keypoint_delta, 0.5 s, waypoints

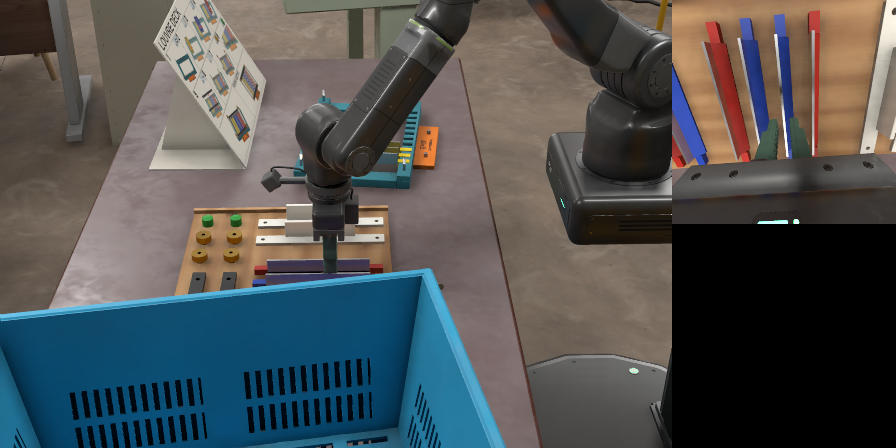R -29 890 1327, 0 100 0, 1 0 100, 14. Base. Camera 951, -1 53 85, 100 2 0

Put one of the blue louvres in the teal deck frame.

R499522501 B500500500
